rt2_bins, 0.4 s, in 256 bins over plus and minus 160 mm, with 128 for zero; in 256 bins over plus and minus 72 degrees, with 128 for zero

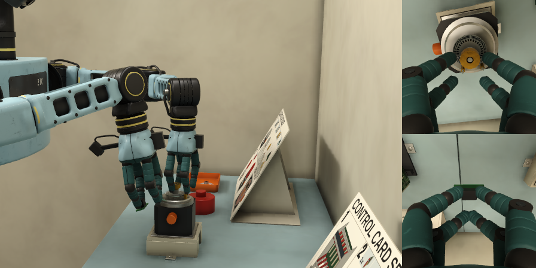R 464 -239 201, 20 0 -98, -4 100 -1, 12, tips 19 -13 130, 19 15 131, -19 5 130, -19 -5 130. L 490 1 160, 0 0 -100, 14 99 0, 31, tips 19 24 131, 19 -23 131, -19 -23 131, -19 23 131. Base. Camera 693 -1187 513, -13 97 -19, 99 14 1

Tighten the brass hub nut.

0 128 128 128 128 128 128 255 128 128 128 128 128 128 128 128 128 128 128 128 128 128 128 128 128 127 213 128 120 128 128 132 128 128 132 128 128 124 128 128 128 128
